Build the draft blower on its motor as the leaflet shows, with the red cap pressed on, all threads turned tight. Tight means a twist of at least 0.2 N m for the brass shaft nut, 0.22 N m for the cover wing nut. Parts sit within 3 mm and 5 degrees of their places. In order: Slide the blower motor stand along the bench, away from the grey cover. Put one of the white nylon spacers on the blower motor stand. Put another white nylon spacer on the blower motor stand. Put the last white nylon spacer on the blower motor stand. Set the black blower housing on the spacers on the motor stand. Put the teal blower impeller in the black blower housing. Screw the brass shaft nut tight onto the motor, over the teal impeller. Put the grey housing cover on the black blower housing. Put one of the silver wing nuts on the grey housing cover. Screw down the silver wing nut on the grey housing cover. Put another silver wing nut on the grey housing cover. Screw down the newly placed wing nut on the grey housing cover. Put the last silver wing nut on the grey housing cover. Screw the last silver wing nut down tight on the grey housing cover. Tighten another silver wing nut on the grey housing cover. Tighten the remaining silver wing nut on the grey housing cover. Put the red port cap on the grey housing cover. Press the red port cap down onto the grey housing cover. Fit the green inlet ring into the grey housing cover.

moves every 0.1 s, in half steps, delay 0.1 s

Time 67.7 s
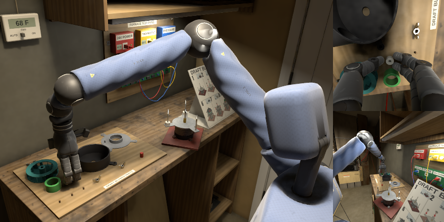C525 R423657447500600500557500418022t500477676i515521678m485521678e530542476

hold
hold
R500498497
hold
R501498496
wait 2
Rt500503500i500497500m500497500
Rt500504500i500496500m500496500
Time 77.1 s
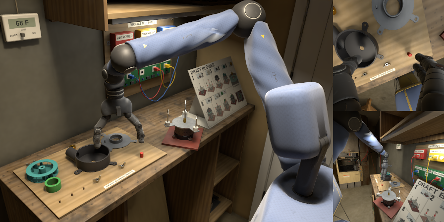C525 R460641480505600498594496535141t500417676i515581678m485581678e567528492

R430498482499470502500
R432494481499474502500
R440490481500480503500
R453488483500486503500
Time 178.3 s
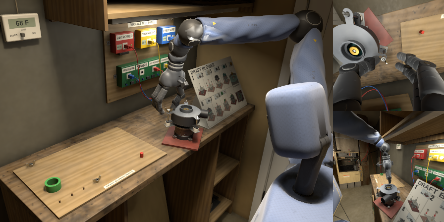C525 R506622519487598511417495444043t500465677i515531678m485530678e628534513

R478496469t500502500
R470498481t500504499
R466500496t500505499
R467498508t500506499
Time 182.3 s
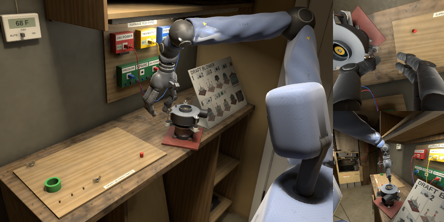C525 R497623516487599511417495444039t500469676i515531678m485530678e619532511

R515498530t500499500e520508507
R524498522t500497501e525506506
R533498509t500495502e530508507
R535498496t500494502e533508506
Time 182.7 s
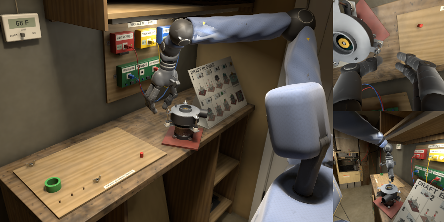C525 R499623523487599511417495444035t500473675i515531678m485530678e622533512

R532498483t500493502e529506504
R523496472t500494501e522504501
R511498464e510502500
R503498465
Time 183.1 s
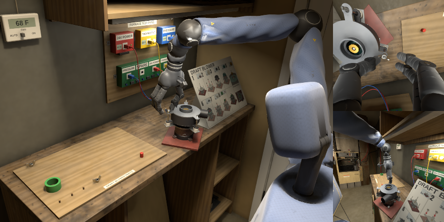C525 R506623520487598511417495444041t500467677i515531678m485530678e628534512

R500498476
R499498487498500499500t500502499
Rt500504499
hold
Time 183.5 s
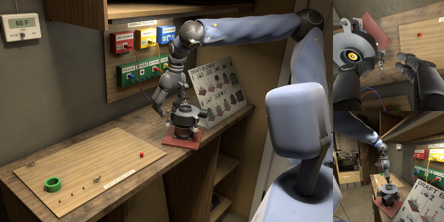C525 R506623516487599511417496444045t500463677i515531678m485530678e628533512

R500496497t500505499
Rt500506499
Rt500506499
Rt500506499
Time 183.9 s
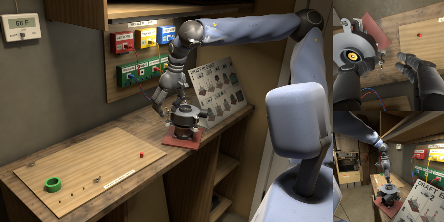C525 R506623516487599511417495444043t500465677i515531678m485530678e628533512

Rt500506499
hold
hold
hold
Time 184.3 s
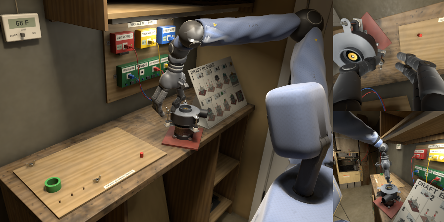C525 R506623516487599511417495444040t500468677i515531678m485530678e628533512

hold
R502488501
R505478503
R503472500t500503499
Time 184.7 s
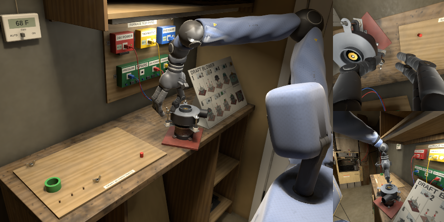C525 R506622516487599511417495444039t500469677i515531678m485530678e628533512

R494472491t500499500
R474482474502500501500t500497501e477488488
R453498456e457486489
R429516437502500501500e431488493
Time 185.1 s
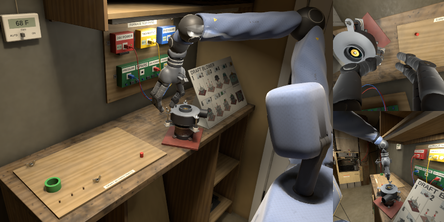C525 R504618514487599511417495444038t500470676i515531678m485530678e626531509

R412530424503502502500t500499500e412492496
R401536422e401498493
R398538422502500504500e397502490
R396538428503500507500e396504487
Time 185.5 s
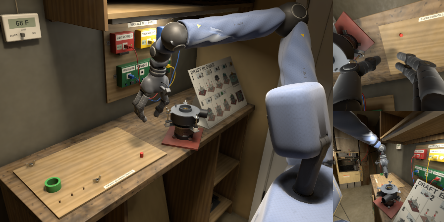C525 R486623500486598513417496445040t500468677i515531678m485530678e607528506

R394538429503502507500e391506484
R390536434503502507500e385510479
R387536439504500505500e385516475
R382534445503500507500e387520469
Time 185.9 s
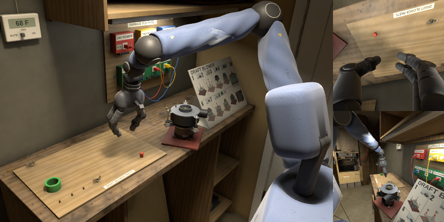C525 R464632486484598515416495446040t500468677i515531678m485530678e583528501

R381532449503502507500e388522464
R379526455504502508500e389524460
R376522460e391528454
R373520468504500505500e391534449
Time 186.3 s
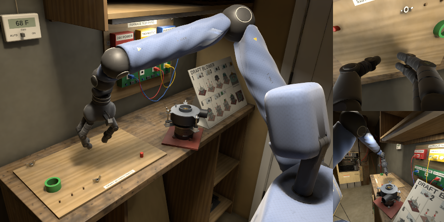C525 R438639475481597518416494446040t500468677i515531678m485530678e558532491

R373516475505502506500e395538447
R370512478504502508500e397542441
R371506481e401544436
R373502485504500505500
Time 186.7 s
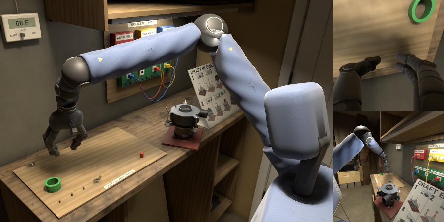C525 R410644469479596520415492447040t500468677i515531678m485530678e534539478

R381502488505500506500
R405502489
R436496493
R470494498
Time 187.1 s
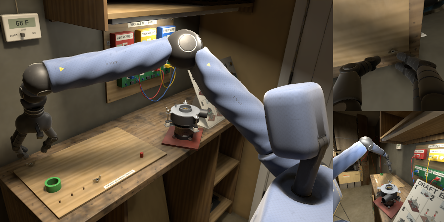C525 R385645466478595521415492447040t500468677i515531678m485530678e515549463

hold
hold
hold
hold
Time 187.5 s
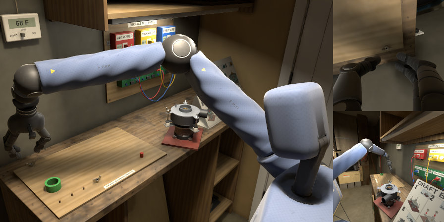C525 R381645466477595522416491447040t500468677i515531678m485530678e512551461

hold
hold
R502498501
hold
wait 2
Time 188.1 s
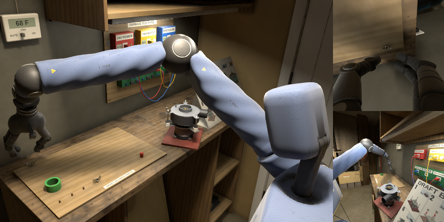C525 R381645466476595522416491447040t500468677i515531678m485530678e513551461

R504512498
R504528498
R504538498500498500500e495516514
R504538498e493514513
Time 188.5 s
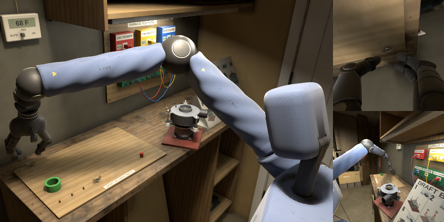C525 R381649466476595522416491447040t500468677i515531678m485530678e512552462

R502532497e493516513
R502524497
R501514498
hold
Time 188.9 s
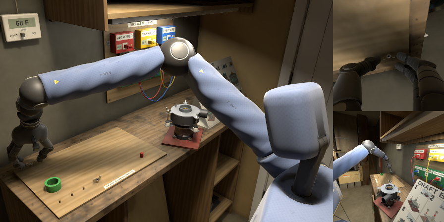C525 R382656466476595522416491446040t500468677i515531678m485530678e512554465

hold
Rt500505500i500494500m500495500
hold
Rt500505500i500494500m500495500
Rt500501500i500498500m500499500
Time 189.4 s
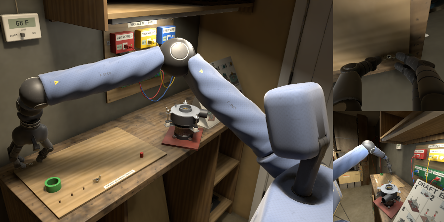C525 R382656466476595522416491446033t500471677i515527679m485527678e511555465

Rt500504499i500496499m500497499
Rt500507498i500494498m500495499
R500492497t500508498i500493498
R501478498t500507498i500493498m500495499
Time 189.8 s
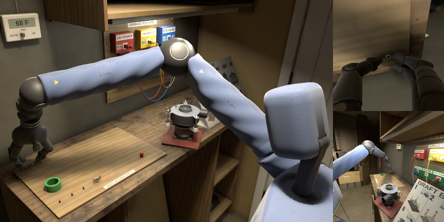C525 R382656466476595522416491446028t500474676i515525678m485524678e511555465

R513472499t500504499i500494499m500499500
R534478500500502500500t500502500i500495499m500501500
R563484508500504500500t500501500
R593484515500506500500e565460554
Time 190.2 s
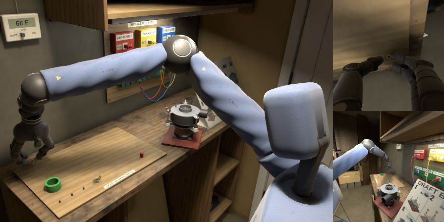C525 R385652466476595522416491447026t500475676i515526679m485520677e514552466

R611480523500508500500i500496498m500501500e579456561
R618474528498510499500t500503499e585458563
R619474533497512498500i500496499e586464559
R615472538498514496500t500505499i500494499m500499500e586468554
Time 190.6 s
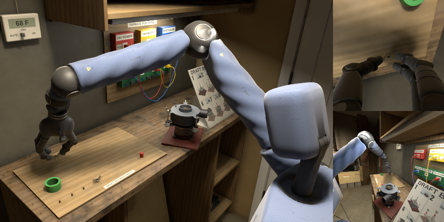C525 R407648471477594523413490452027t500474677i515525678m485522677e532542479

R615466543500514497500t500507498i500493498m500497499e587470550
R611462545500514497500i500492498e588472546
R608460548498516496500e589476541
R608460552498516496500t500505498i500493498m500499500e589478537
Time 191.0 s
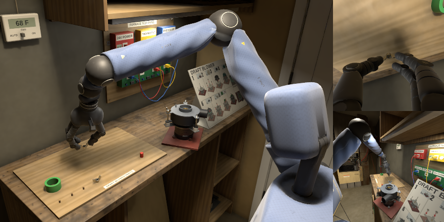C525 R432642480479595525409490460025t500475676i515526678m485520677e553534491

R604458555500516497500t500504499m500500501e589480534
R600456557500516497500i500494499m500501501e588484528
R597456560500518497500t500503499e587486526
R598454565500518497500t500503499i500495499m500501500e589488524
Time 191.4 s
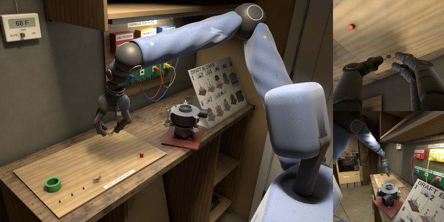C525 R454634493482595526405490471025t500475676i515526678m485520677e574530498

R595452566500518497500t500502499m500502500e586490520
R593454569501518498500t500501500i500496499e584494516
R592456571502516497500e581496514
R591454572502516497500t500502499i500495498e581498514
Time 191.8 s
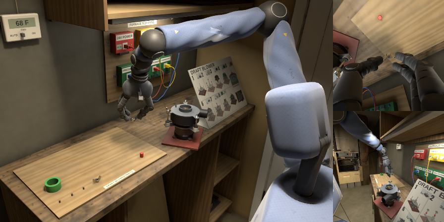C525 R475624507486595528402490484026t500474676i515526679m485521677e595527503

R590456577501516498500t500504499e580502513
R589460578501516498500e576506510
R586464576501514498500t500505499i500494499m500498500e571508511
R581468575501514498500t500506498i500493498m500497499e566510511
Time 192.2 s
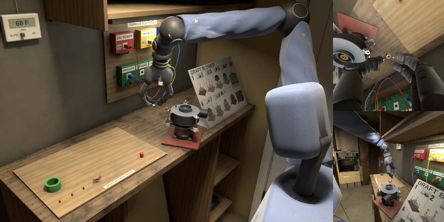C525 R495616524489595529401490495027t500474677i515525678m485522677e613528506

R575476571503512500500e558512512
R568486563504510498500t500504499m500499500e551516512
R564494558502508497500t500503499i500494498m500501500e547516514
R557500551501508498500i500495499m500502501e543518516
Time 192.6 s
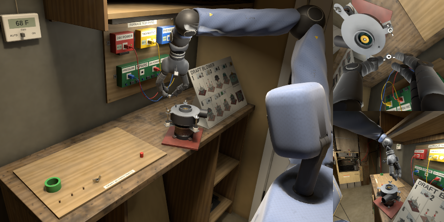C525 R512611540492595531401490503025t500475676i515526678m485519677e628530508

R553506546t500502500e542520517
R550514541503506500500e539524518
R544520534e533524519
R536520526501504498500i500496499m500501500
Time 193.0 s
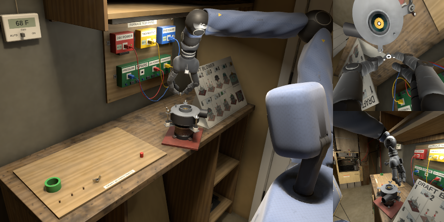C525 R523614550493595531401490507026t500474677i515525679m485521677e637534512

R524516515
R511506505t500502499
Ri500497499m500501500
hold
